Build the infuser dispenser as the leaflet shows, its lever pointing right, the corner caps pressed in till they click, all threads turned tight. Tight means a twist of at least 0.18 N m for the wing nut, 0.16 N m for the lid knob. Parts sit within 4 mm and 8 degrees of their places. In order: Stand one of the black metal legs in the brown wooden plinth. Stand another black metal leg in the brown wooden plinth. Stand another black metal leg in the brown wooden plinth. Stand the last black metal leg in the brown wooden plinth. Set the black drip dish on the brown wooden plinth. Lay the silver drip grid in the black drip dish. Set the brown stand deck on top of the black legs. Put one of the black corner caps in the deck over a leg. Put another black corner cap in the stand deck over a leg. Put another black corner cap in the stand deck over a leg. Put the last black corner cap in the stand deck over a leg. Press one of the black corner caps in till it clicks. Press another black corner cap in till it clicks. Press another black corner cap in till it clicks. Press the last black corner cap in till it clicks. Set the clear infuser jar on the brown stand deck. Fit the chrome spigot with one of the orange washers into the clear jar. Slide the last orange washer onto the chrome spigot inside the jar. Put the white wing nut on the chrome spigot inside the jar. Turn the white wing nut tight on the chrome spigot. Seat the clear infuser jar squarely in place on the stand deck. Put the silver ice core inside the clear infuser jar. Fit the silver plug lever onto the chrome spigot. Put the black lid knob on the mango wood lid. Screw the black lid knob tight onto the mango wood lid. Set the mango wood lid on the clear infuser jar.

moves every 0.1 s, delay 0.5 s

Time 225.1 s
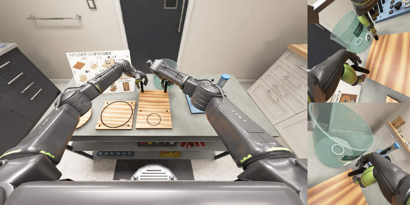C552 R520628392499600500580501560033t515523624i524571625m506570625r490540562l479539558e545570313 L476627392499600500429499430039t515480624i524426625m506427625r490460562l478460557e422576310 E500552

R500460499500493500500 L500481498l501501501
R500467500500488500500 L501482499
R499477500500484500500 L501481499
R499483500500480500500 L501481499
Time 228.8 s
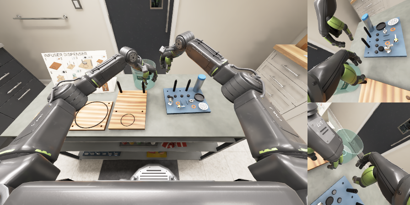C552 R516596396500600500455500589032t515523624i523571625m506570625r490540566l478539559e573559313 L491607381500600500420500440039t515480624i524426625m506427625r490460566l479461560e424569311 E500552

B501466500
B501475500
B500484500
L496499499500500500500
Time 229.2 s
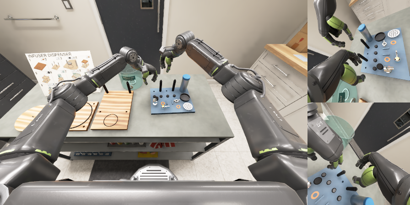C552 R516596396500600500455500589032t515523624i523571625m506570625r490540566l478539559e571559313 L491607381500600500420500440039t515480624i524426625m506427625r490460566l479461560e422569311 E500552

hold
hold
hold
hold
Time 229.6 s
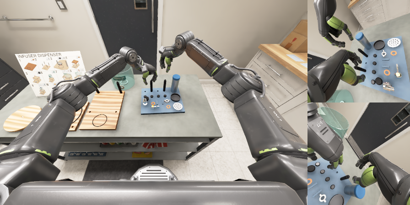C552 R515596396500600500455500589032t515523624i523571625m506570625r490540566l478539559e568559313 L491607381500600500420500440039t515480624i524426625m506427625r490460566l479461560e419569311 E500552

hold
hold
hold
hold
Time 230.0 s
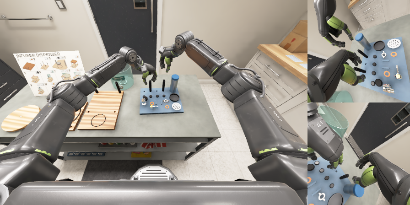C552 R516596396500600500455500589032t515523624i523571625m506570625r490540566l478539559e570559313 L491607381500600500420500440039t515480624i524426625m506427625r490460566l479461560e421569311 E500552

hold
R500507499t500496500i500504500m500504500 L500501506t500501500i500499500m500499500
R500516499 L500503515
R500526499 L500504524
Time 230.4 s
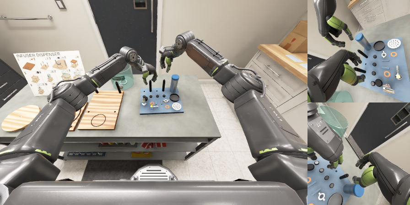C552 R516596396500600500455500589032t515523624i523571625m506570625r490540566l478539559e569559313 L491607381500600500420500440039t515480624i524426625m506427625r490460566l479461560e420569311 E500552

R499531500 L500506529
R499534500 L500511526
R499533499 L500516519
R499532498 L499522509
